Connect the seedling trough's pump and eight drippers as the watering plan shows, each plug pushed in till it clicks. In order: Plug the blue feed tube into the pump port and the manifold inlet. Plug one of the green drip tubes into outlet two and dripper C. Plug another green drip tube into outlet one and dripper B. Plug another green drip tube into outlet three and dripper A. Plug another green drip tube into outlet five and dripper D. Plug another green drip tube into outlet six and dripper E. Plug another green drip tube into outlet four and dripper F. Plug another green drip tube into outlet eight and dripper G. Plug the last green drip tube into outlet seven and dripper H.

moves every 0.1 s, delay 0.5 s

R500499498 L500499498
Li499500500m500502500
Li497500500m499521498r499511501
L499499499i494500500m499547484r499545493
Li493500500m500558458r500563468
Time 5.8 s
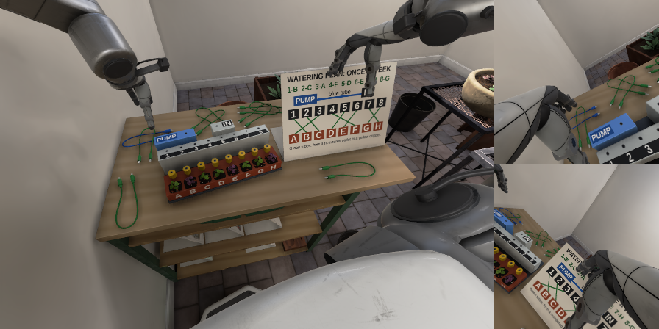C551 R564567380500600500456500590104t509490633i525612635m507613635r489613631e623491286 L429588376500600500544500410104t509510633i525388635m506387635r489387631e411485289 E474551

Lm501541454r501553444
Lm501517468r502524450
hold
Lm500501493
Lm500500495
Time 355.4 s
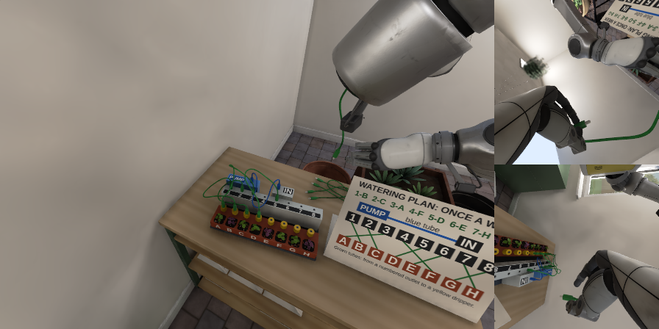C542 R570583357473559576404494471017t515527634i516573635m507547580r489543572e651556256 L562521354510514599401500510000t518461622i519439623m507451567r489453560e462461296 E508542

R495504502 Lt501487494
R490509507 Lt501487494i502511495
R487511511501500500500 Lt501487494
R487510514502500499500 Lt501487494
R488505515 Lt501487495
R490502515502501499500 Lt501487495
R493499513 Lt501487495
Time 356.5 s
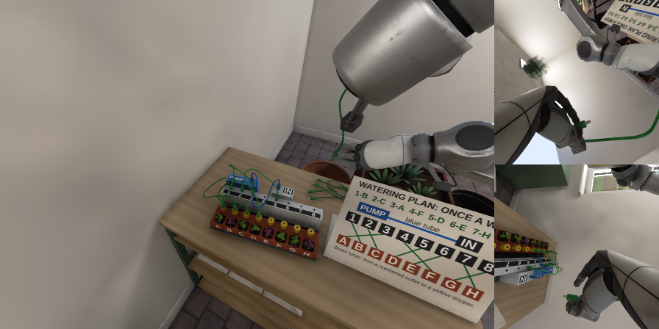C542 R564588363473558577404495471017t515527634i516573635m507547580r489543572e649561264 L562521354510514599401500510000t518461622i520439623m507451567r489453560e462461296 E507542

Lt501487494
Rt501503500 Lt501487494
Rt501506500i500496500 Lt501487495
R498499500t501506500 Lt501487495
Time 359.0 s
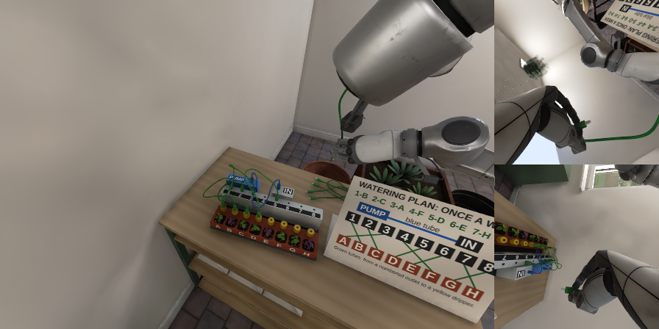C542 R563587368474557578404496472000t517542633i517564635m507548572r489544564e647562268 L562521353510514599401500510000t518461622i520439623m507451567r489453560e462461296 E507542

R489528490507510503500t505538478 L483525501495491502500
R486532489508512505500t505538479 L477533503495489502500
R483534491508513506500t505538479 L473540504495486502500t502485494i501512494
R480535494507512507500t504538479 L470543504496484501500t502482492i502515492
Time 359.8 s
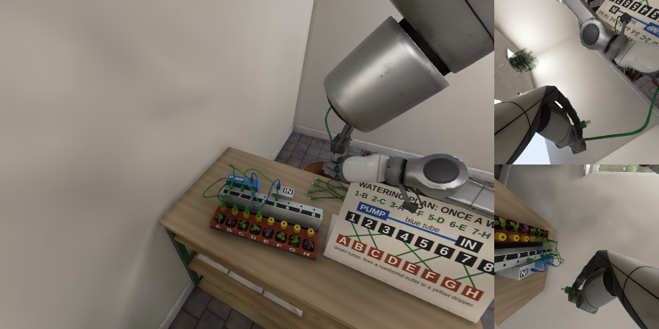C542 R559600365484548586401492486000t517542633i517564635m507549568r489547560e648567264 L554533355497520598400497497000t518461622i520439623m507451567r489453560e464463297 E507542

R479529509494504502500t504538479e485500533 L468544505501481498500t504472484e526533523
R479529510491504500500t504538479e483496536 L468544505501482498500t504472485e518540531
R481530511489504497500t504538479e481490539 L469543506501483497500t504472485e508547540
R481529510487503495500t504538479e479484541 L470540506501484497500t504472485e506545536
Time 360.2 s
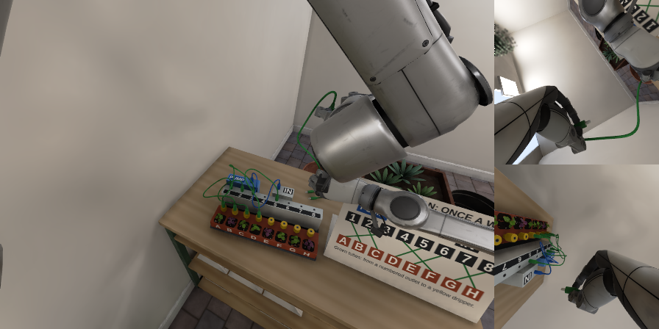C542 R552613365492542590401484499000t517542633i517564635m507549568r489547560e645575267 L541552357474524594404496474000t518460622i520439623m507451567r489453560e473469302 E508542

R484527509487503494500t504538479e478481540 L474534505501487497500t504472485e507537525
R487525506488503494500t505540477e478481536 L479529503501490498500t504472484
R492522503491503494500t505540477 L486522500501492499500t504472484
R495518501494502496500t505540477 L491517499500495500500t504475487i504521487
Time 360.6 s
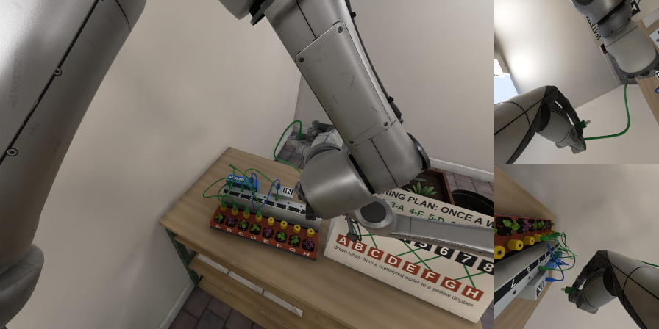C542 R544626369497551586402482507000t517542633i517564635m507549568r489547560e639574280 L528570359452525584413500451000t518460622i520440623m507451567r489453560e483481311 E507542

R497510499496501498500t505540477 L495509499t503481491i503516492m500500499r500500499
R498503498498501499500t505540477 L497503500500499500500t502486494i501511495
R498499499t505540477 Lt502487494i502510495
Rt505540477 Lm500500501
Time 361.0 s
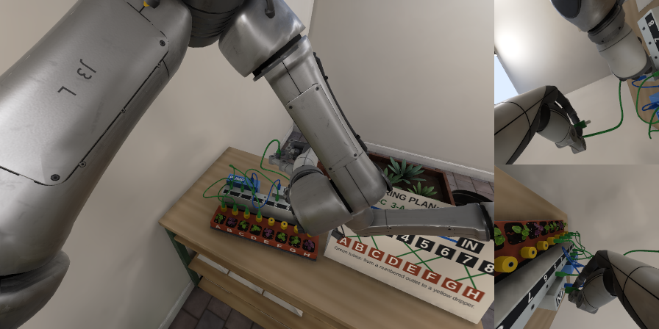C542 R539639372505564577401491514000t517542633i517564635m507549568r489547560e631568295 L518584361439526575423503436000t518460622i520440623m507451567r489453560e485496321 E508542

Rt505540477 L499499499
R499501500t505540477
R498505501t505540477
R498506501t505540477
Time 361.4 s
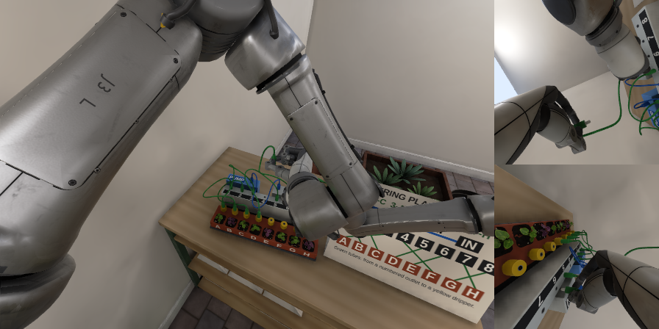C542 R538643372508567573401495516000t517543633i517564635m507549568r489547560e627566300 L516588361436526573425503434000t518461622i519439623m507451566r489453559e487500323 E507542

R498505500t505540477
R499504499t505540477
R499504498t505540477
R499503499t505540477
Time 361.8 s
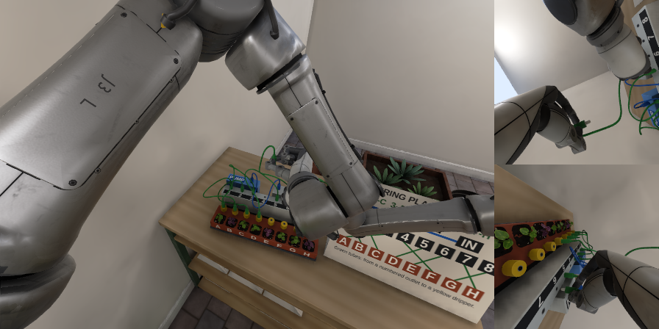C542 R538644373508567573401495516000t517543633i517564635m507549568r489547560e627566300 L516588361436526573425503434000t518461622i519439623m507451567r489453559e487500323 E508542

R498504499t505540477
Rt505540477
Rt505540477
Rt505540477
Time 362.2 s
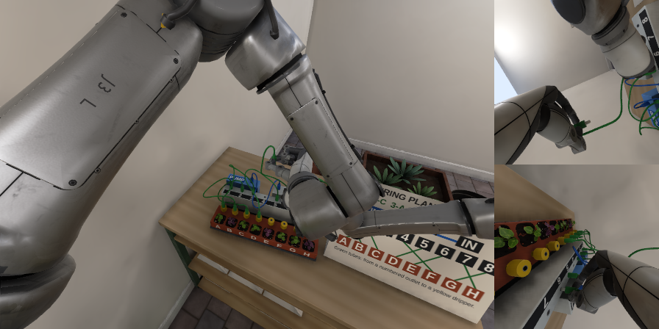C542 R538646373508567573401495516000t517543633i517564635m507549568r489547560e626569300 L516588361436526573425503434000t518461622i519439623m507451567r489453559e487500323 E508542

Rt505540477
Rt505540477
R499503499t505540477
R499505499t505540477
R499506500t505540477
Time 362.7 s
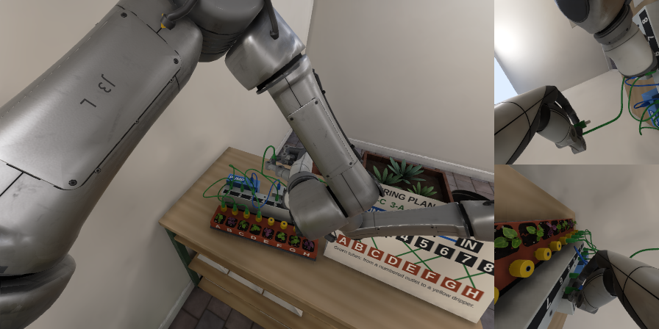C542 R538647373508567574401495516000t517542633i517564635m507549568r489547560e626571300 L516588361436526573425503434000t518461622i519439623m507451567r489453559e487500323 E507542

R499507499t505540477
R499508499t505540477
R499510499t505540477
Rt505540478
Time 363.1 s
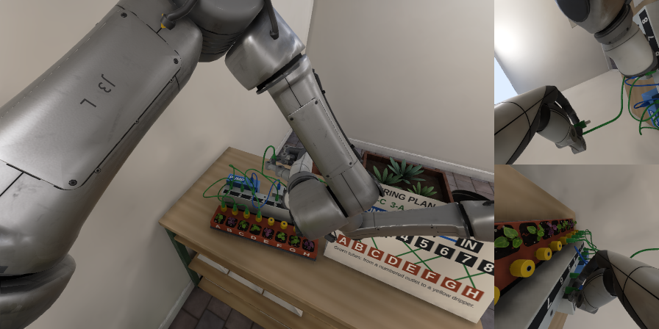C542 R538647373508567574401495516000t517542633i517564635m507549568r489547560e626571300 L516588361436526573425503434000t518461622i519439623m507451567r489453559e487500323 E507542

Rt505540478
Rt505540478
Rt505540478
Rt505540478i508460477
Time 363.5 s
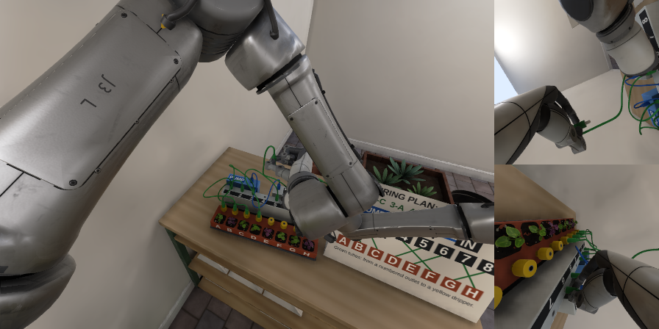C542 R538649374508567574401495516000t517542633i517564635m507549568r489547560e626572300 L516588361436526573425503434000t518461622i519439623m507451567r489453559e487500324 E507542

R499504500t503530485i506468484m500500502r500499502
R499502500t500508496i502488495m500498507r500498506
Rt498490500i499505500m500499507r500498507
R499501500t498487501i499509501r500499506
R499499500t498487501i499510501m500500502r500499505
Rt499493501i499506501m500500502r500499504
Rt500499500i500501500m500500502
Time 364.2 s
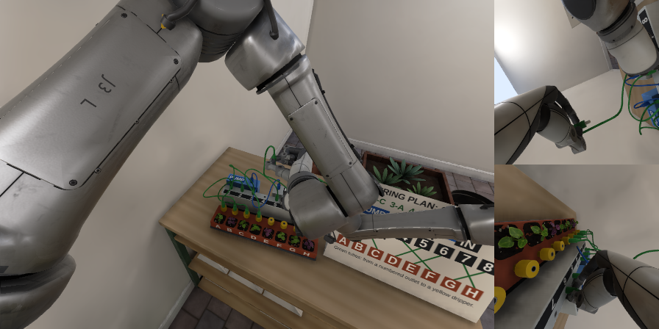C542 R538649374508567574401495516000t517542633i517564635m507549568r489546561e626573300 L516588361436526573425503434000t518461622i519439623m507451567r489453559e487500324 E507542

R499498497i500499500m500500502
R498495490m500500502 L498501498
R497490479m500500502e505490498 L498504498499500499500
R495484466m500500502e508485496 L496510496499500497500
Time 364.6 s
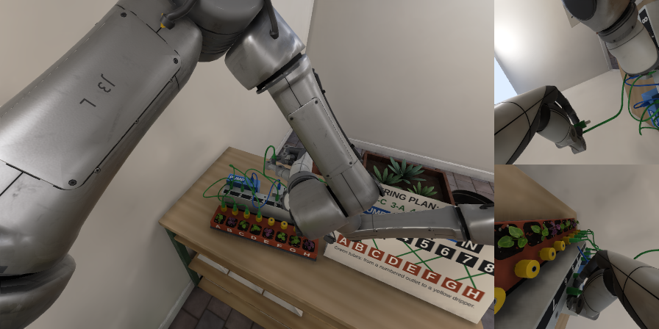C542 R538649373508567573401495516013t515530634i516572636m507547575r489544569e626573299 L516588361436526573425503434000t518461622i519439623m507451567r489453559e487500323 E508542

R493479457m500500502e510483494 L494515493498500496500
R493477451e510484493 L492521490498501495500
R494476449e511488490 L491524489497502493500
R502477451504502501500e515496482 L490529487496504493500
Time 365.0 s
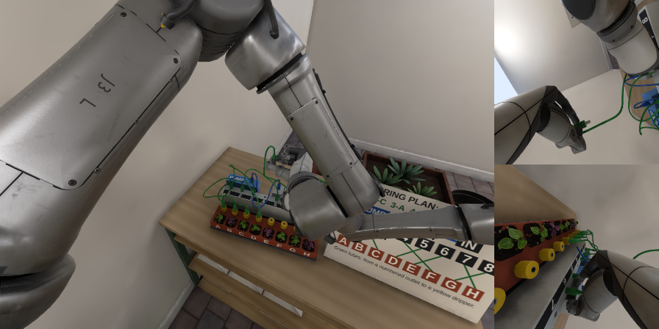C542 R538649372508567573401495516015t515529634i516573636m507547578r489543571e626572299 L516588361436526573425503434000t518461622i519439623m507451567r489453559e487500323 E508542

R513478455509504502500 L490531486496507493500
R530481467513505503500 L494529488498509495500
R544483480516505503500e532498446 L499524492499508498500
R553484491518504503500e530488444 L504522498500506502500
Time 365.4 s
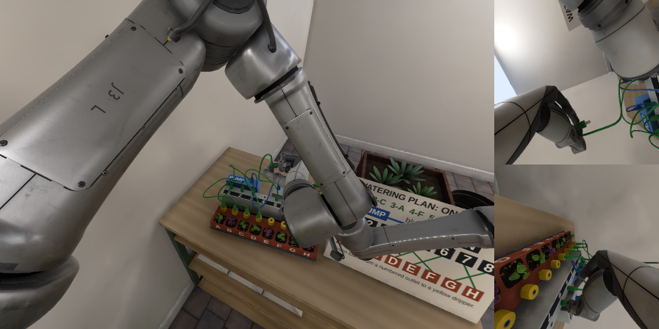C542 R536641356508567574401495516015t515529634i516573636m507547580r489543571e630565297 L515594359438531572425505434000t518461622i519439623m507451567r489453559e487504325 E507542

R555486495517502501500e526479447 L507524503502504504500
R553487498516500500500e519476454 L509531506503500505500
R550487499515499500500e514473462 L511539508503497506500t502483492i503513493r500500501e518545500
R543488500513498500500 L511547508503494506500t502480490i503516491e509560506
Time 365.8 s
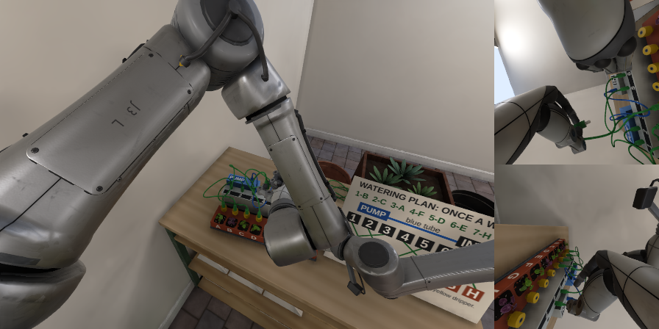C542 R542632338510560580402490519015t515529634i516573636m507547580r489543571e639565285 L512607354448539576420510440000t518461622i519439623m507451567r489453559e487512329 E507542

R534489501511498501500 L510550507503492505500t503478489i503519490e496573512
R523490502508499501500 L506548505502492503500t503476487i502522487e487572511
R514491502506500501500 L503542504502493502500t504473485i503524484e485564507
R507492501504501500500 L501533502501496501500t504472484i505525483e485550504
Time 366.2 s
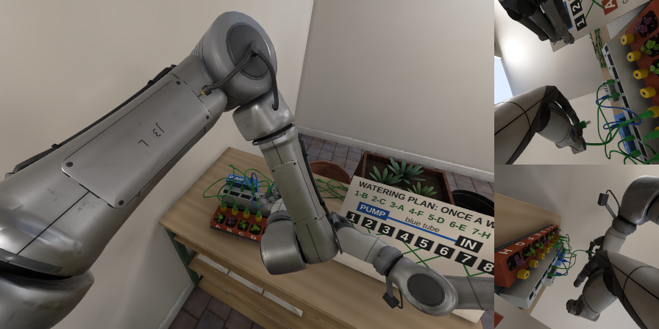C542 R563624337511540591403483519015t515529634i516573636m507547580r489543571e649558264 L515617355450535579417507445000t518461622i519439623m507451567r489453559e492522330 E507542

R503493499503501500500 L500526500501498500500t504471484e488539501
R501494499 L499514499t504471484e491521501
Lt504471484e497508500
Lt504473485i506524485
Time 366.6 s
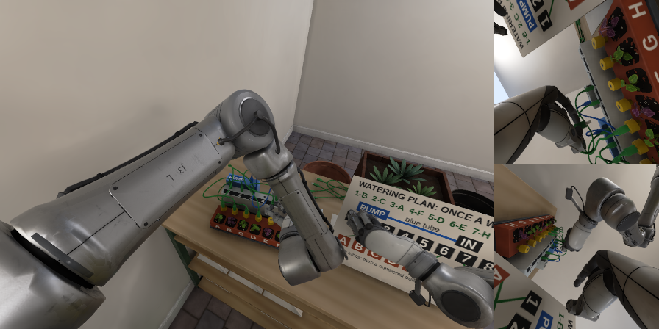C542 R578619337508525596403478514015t515529634i516573636m507547580r489543571e652550255 L519637358439528574423503436000t518460622i520439624m507451567r489453560e492549333 E507542

L499499500t503478488i504519489m500500499r500500499
R499499499 Lt502483492i503514493m500500498
L499502499498500498500t502487494i502511495m500500499e495504502
L499504498497500497500t502487494e490507504
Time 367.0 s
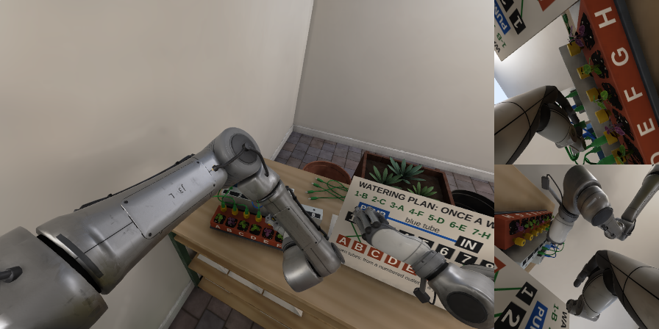C542 R580617337509521597404477514015t515529634i516573636m507547580r489543571e652549253 L520648359436526572426503433000t518460622i519439624m507451567r489453560e488566333 E507542

L499505498t502487494m500500501e490510503
L498504499e494509501
L499504499e496508500
L499504499
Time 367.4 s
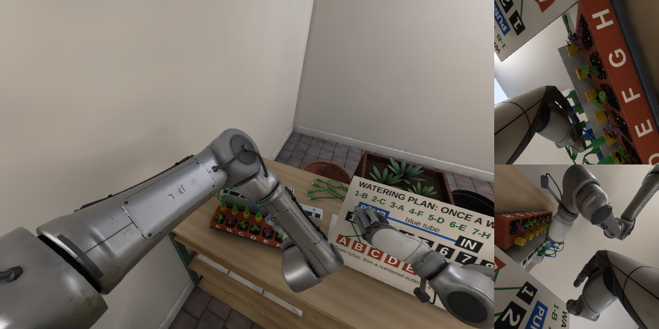C542 R581617338509521597404477514015t515529634i516573636m507547580r489543571e652549253 L519648359436526572426503433000t518460622i520439624m507451566r489453559e488566333 E507542

L499504499
L499504499
Lt502484492i503514493m500500501r500500501
Lt502481490i503517490
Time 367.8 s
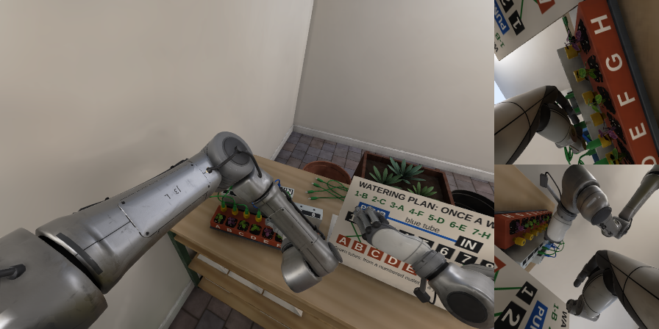C542 R581617337509521597404477514015t515529634i516573636m507547580r489543571e652549253 L520651359437530571426503433000t518460622i519439624m507451567r489453559e485569335 E508542

Lt503478489i504520488
Lt503476487i502522486
L498501499t504472484i502526482
L498502500t504472484
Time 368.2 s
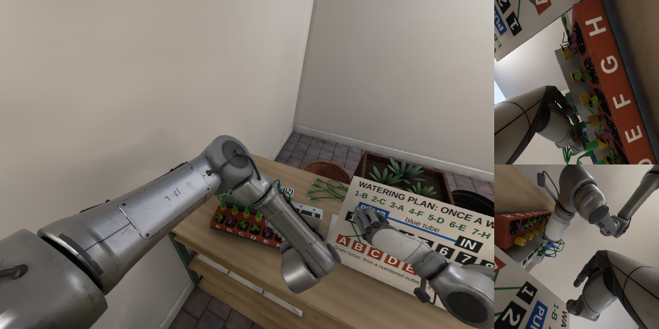C542 R581617338509521597404477514015t515529634i516573636m507547580r489543571e652549253 L520652359437530571426504433000t518460622i519439624m507451567r489453559e484571334 E507542

L498504500t504472485
L498505500t504472484
L498506500t504472484i505525483
L498507500t504472484e497509499
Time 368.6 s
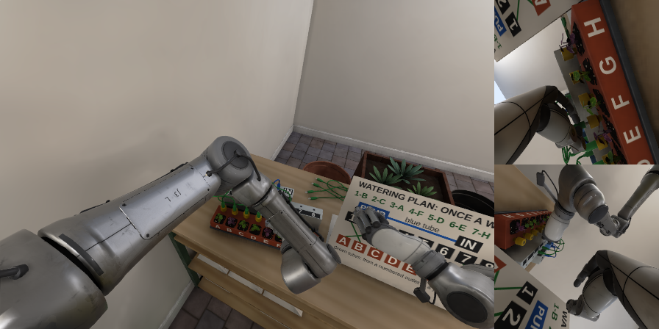C542 R581617338509521597404477514015t515529634i516573636m507547580r489543571e652549253 L520653359437530571426503433000t518460622i520439624m507451568r489453560e484571334 E507542

L498508500t504472484e495513499
L497508500t503472485i506526481
Lt503473486
Lt503472485
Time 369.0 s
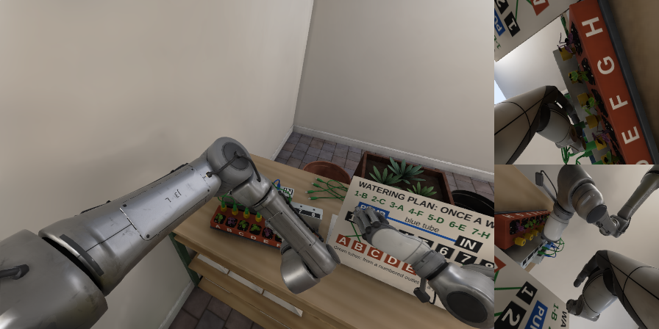C542 R581617338509521597404477514015t515529634i516573636m507547580r489543571e652549254 L520653359437530571426504433000t518460622i520439624m507451568r489453560e484571334 E507542

Lt503472485
Lt503477489i505522486
L498503500t501491497i502509496
L498502500t500501500i500500501
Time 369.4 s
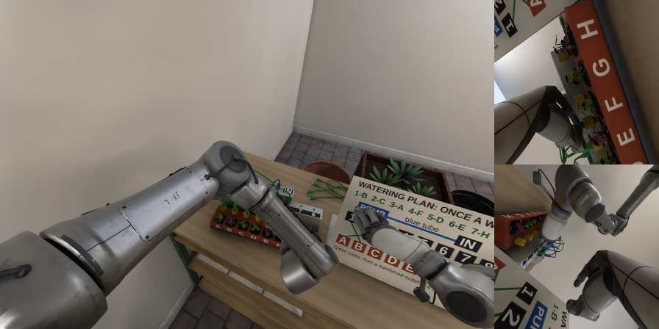C542 R581617338509521597404477514015t515529634i516573636m507547580r489543571e652549254 L520655359437530571426504433000t518460622i519439623m507451568r489453560e483574335 E508542

L497501500i500499500
Lt500501500i500498500
Lt500501500
Lt500503500i500497500
Lt499507500i499493500m500501503r500501503
